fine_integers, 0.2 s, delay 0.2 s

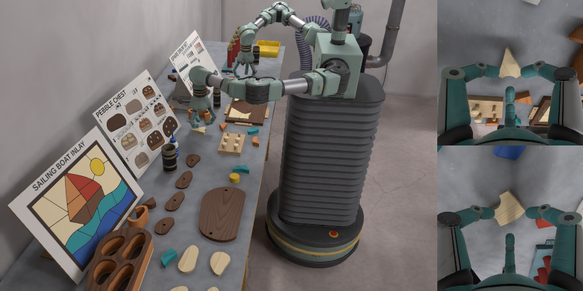R 443 -276 44, 0 0 -100, 80 -60 0, 57, tips 0 -36 138, 32 18 138, -32 18 138. L 608 257 39, 0 0 -100, 51 -86 0, 39, tips 0 27 132, 24 -14 133, -24 -14 133. Base. Camera 347 1820 981, 10 -83 -55, -99 -11 0
44340,-27577,4421,28074,13995,-11,5729,0,-3639,13794,3218,1834,13844,-3171,1807,13810,60777,25738,3933,-30259,-8374,-8,3936,0,2738,13244,2400,-1384,13269,-2425,-1391,13263,0,0,0

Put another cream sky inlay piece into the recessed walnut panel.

44369,-27512,4413,28078,13999,-10,5720,0,-3647,13793,3213,1821,13852,-3136,1858,13837,60846,25854,3620,-30258,-8377,-4,3989,0,2731,13244,2405,-1394,13261,-2477,-1358,13256,0,3,-2
